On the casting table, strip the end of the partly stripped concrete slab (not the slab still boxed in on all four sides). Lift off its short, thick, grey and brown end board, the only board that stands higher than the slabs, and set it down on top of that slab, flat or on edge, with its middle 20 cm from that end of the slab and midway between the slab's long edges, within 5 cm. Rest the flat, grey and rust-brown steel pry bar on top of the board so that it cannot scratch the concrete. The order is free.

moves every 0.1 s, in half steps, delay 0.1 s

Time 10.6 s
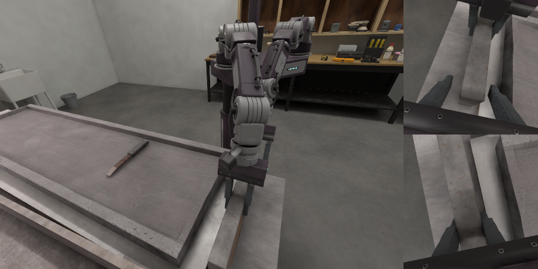C534 R515612322490597478409499541038e526518395 L532607356475579444409500541070e579515439

L546426551512514493500
R506496504 L565432543513518491500
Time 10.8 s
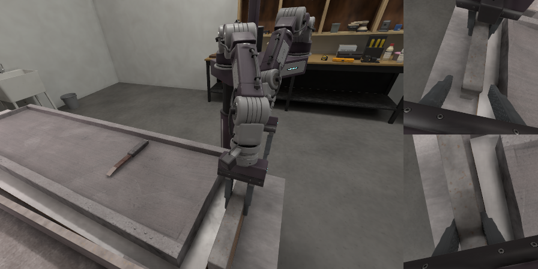C534 R515612322490597478409500541038e526518395 L534601360474580447410500544070e580509440

R506488506 L580442530515520491500
R507476508 L588448520517520491500
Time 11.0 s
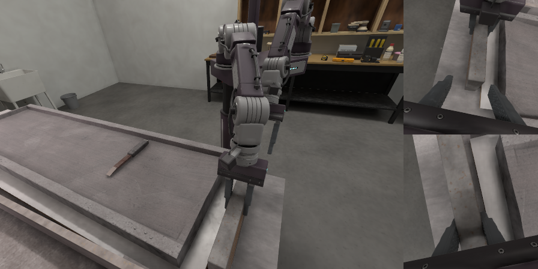C534 R516612322490597479409499541038e526517395 L542593365473584453414501551070e587494441

R507454512 L589452516515518491500
R507430516 L585454516514516493500
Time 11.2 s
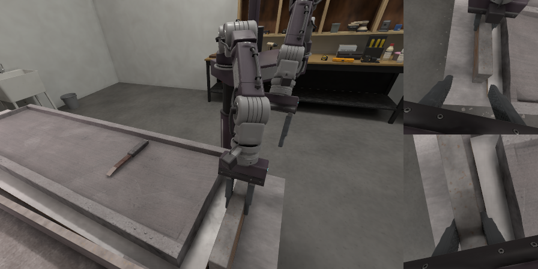C534 R516612322490597478409500541038e526516395 L549589366473587458417501555070e590492441

R508402524 L567464515510512495500
R502390532 L545474513506508496500
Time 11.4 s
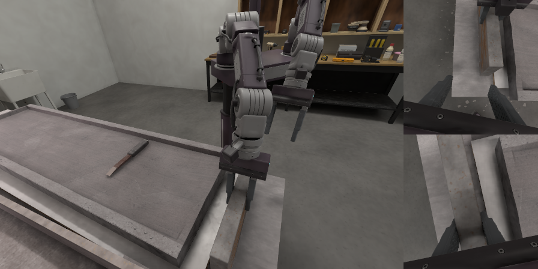C534 R517604324490597478409500541038e527505397 L560583367473589465421500561070e597486442

R479400542 L525486508
R452422552
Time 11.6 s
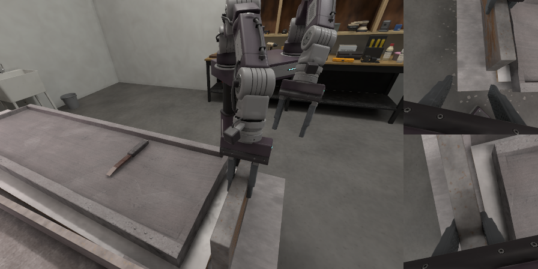C534 R517593327490597478409500541038e526495401 L563581368473590467422500563070e599485442

R428452553
R414474554
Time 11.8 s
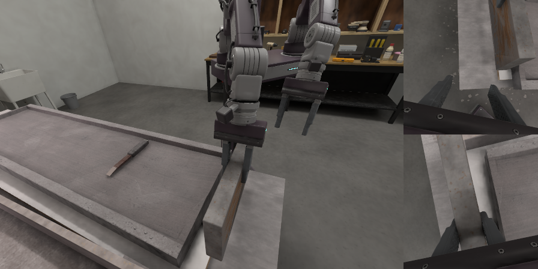C534 R513588331490597477409500541038e524491403 L564581368473590467422500563070e599485442

R408488557
R410488557500504500500
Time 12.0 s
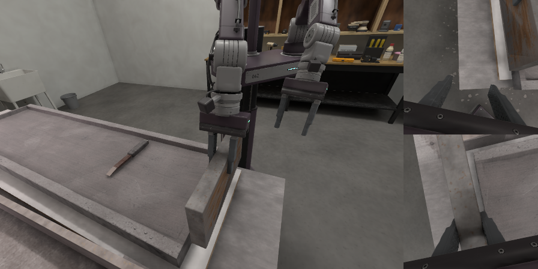C534 R504586336490597478409500540038e520487406 L564581368473591467422500563070e599485442

R410488559
R412488558
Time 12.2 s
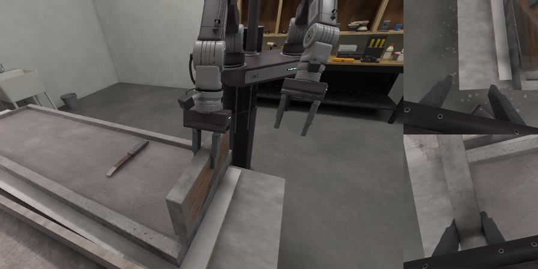C534 R491586343491597477409501541038e512483410 L563582367474591467422500563070e599485442

R410488557502502502500
R410490557
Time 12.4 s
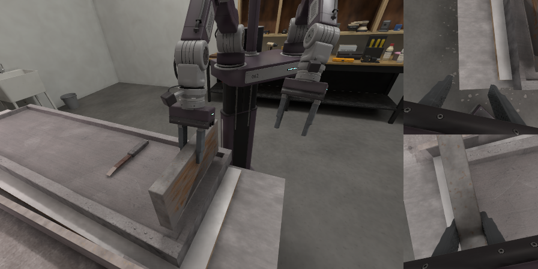C534 R482586348491597478409501541038e507482413 L564581368473591467422500563070e599485442

R410490555500504502500
R412490554
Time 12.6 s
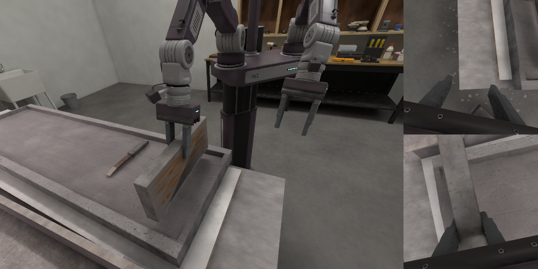C534 R474586352490597479409500542038e504482414 L564581368473591467422500563070e599485442

R419492552
R429496547
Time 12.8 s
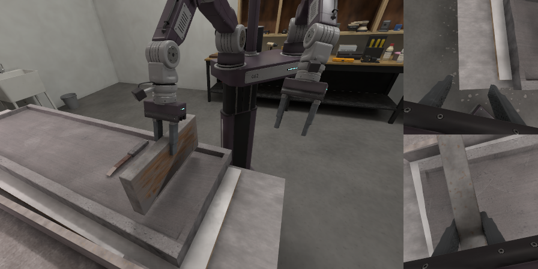C534 R464586358490597478410500543038e499482417 L563581367473591467422500563070e599485442

R454504533
R477508520
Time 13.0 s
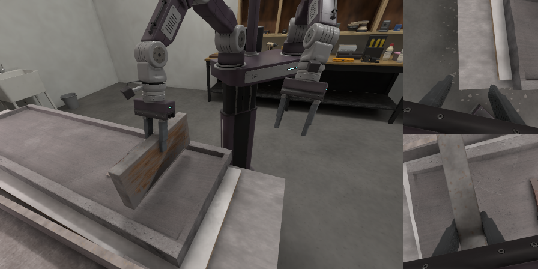C534 R456587362490597478410500543038e495483419 L563581368473591467422500563070e599485442

R495504508
hold
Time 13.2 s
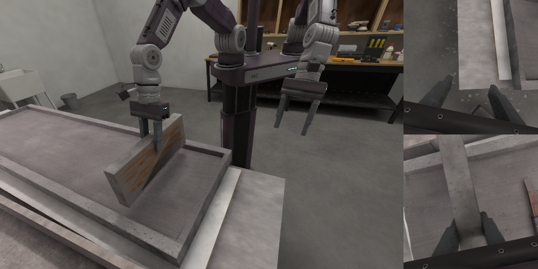C534 R453589364489597478410500543038e493484419 L563581368474591467422500563070e599485442

hold
R504488506
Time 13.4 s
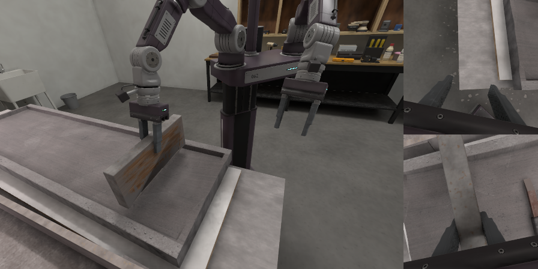C534 R453590364489597479410500543038e493485419 L564582367473591467422500563070e599485442

hold
hold
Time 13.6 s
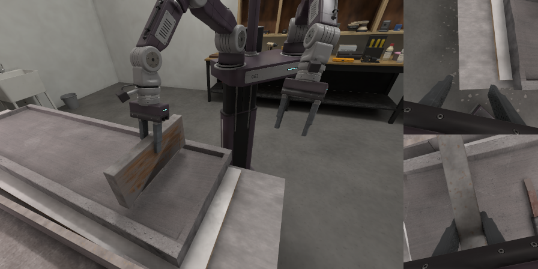C534 R453589364489597479410500543038e493484419 L564581367473591467422500563070e599485442

R504488506
R505486508 L502498506
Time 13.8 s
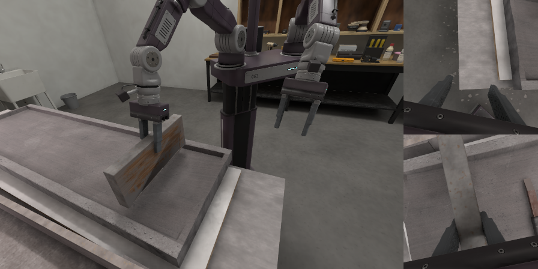C534 R453589364489597478410500543038e493484420 L564581368474591467422500563070e599485442

R505486510
R505488508
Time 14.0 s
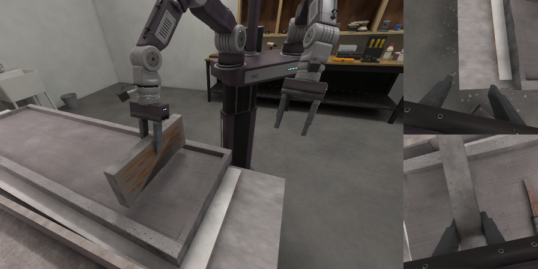C534 R453589364489597479410500543038e493484420 L563582368474591467422500563070e599485442

hold
hold
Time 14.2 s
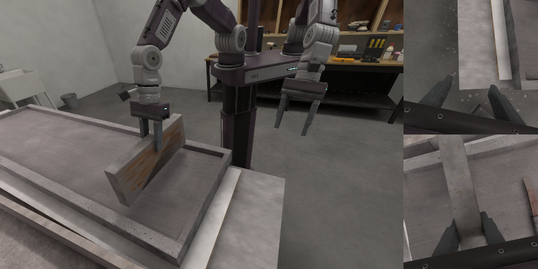C534 R453589365489597479410500543038e493484420 L563581368474591467422500563070e599485442

R502502504
R502516504
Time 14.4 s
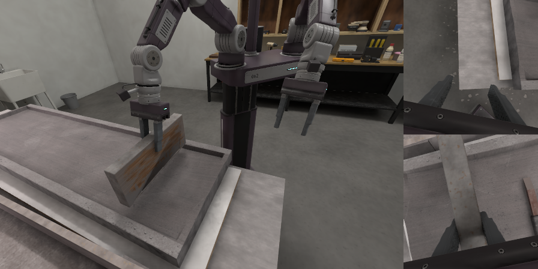C534 R453590365489597478410500543038e493484420 L563581368474591467422500563070e599485442

R502526506
R502528506
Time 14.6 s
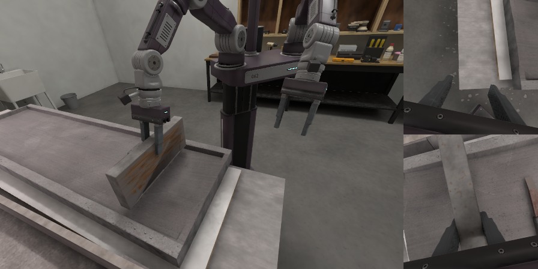C534 R453594365489597478410500543038e492486419 L563581368474591467422500563070e599485442

R502522506
R504512506
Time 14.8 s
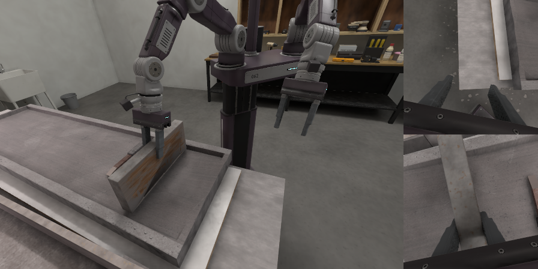C534 R453598365489597478410500543038e491489418 L563581368474591467422500563070e599485442

R504500506
hold
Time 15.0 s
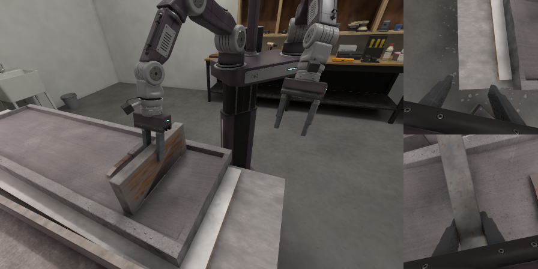C534 R453599365489597478410500543038e491489417 L563581368474591467422500563070e599485442

hold
hold
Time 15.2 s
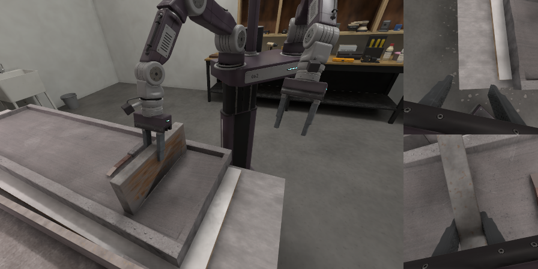C534 R453599365489597479410500543038e491489417 L564581368473591467422500563070e599485442

R502498504500500500528
hold
hold
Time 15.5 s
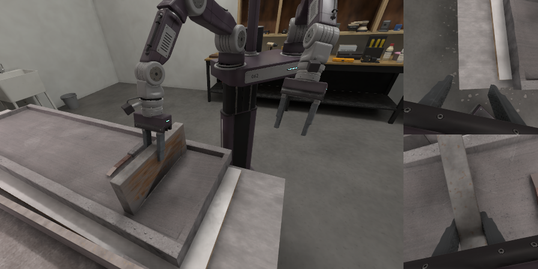C534 R453599365490597478410500543038e491490417 L564581368473591467422500563070e599485442

hold
hold
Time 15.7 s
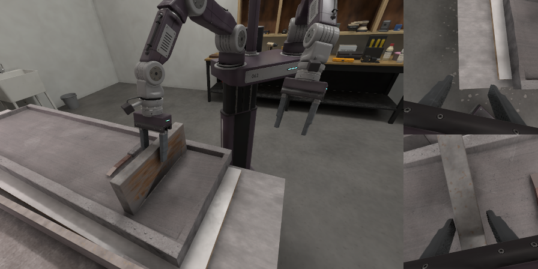C534 R453599365489597478410500543066e491490417 L564581368473591467422500563070e599485442

hold
hold
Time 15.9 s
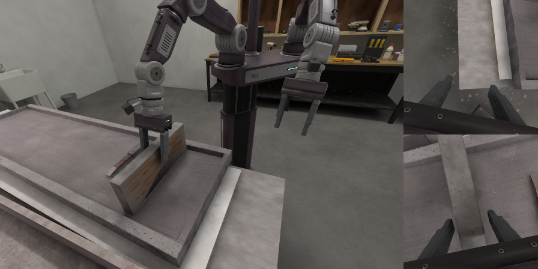C534 R453599365489597479410500543066e491490417 L564581368473591467422500563070e599485442

hold
hold
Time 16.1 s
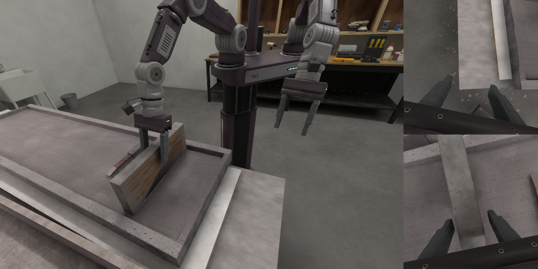C534 R453599365489597479410500543066e491490417 L564581368473591467422500563070e599485442

R502484506
R502466506
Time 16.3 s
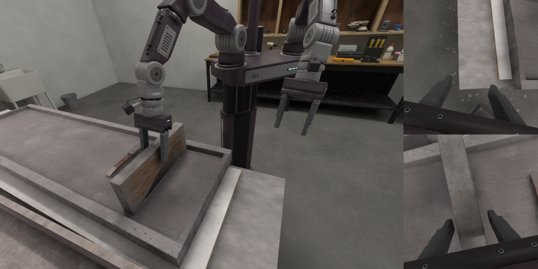C534 R453599365489597479410500543066e491490417 L564581368473591467422500563070e599485442

R503442510
R501424516
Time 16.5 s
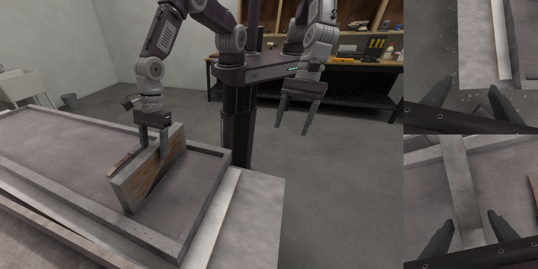C534 R454595365489597479410500543066e491488418 L564581368473591467422500563070e599485442

R486422531502500498500
R465436551504502498500
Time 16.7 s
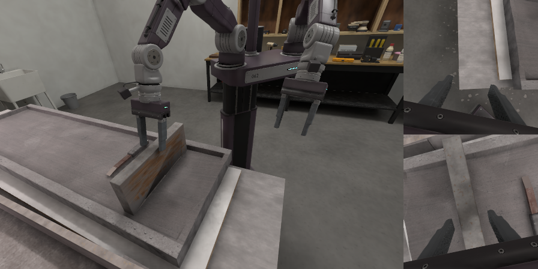C534 R453585368490597479410500543066e493481423 L564581368473591467422500563070e599485442

R443462566508502495500
R429486573512500493500
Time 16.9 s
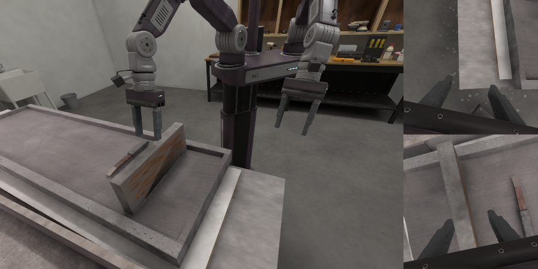C534 R449580373490597480410500544066e493479425 L564581368473591467422500563070e599485442

R423500578514500493500
R423502578516502495500
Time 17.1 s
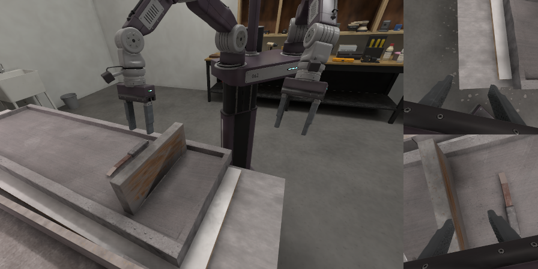C534 R441580380493598484410501544066e489480428 L564581368473591467422500563070e599485442

R427508577516502495500
R431518575514502495500
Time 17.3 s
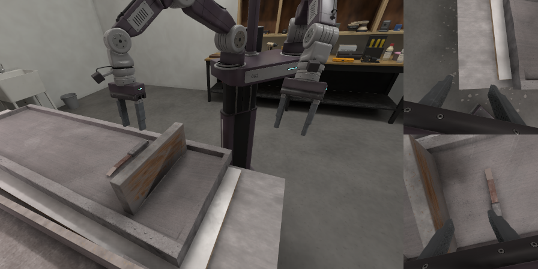C534 R432580388495599490410500544066e484484430 L563581368473591467422500563070e599485442

R443544566514502495500
R456568551512502495500
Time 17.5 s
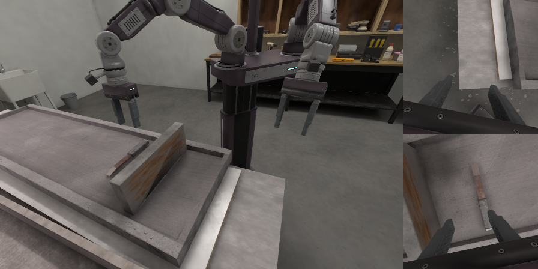C534 R425583396498600494411500545066e478489432 L564581368473591467422500563070e599485442

R472584530508500497500
R487584515506500500500
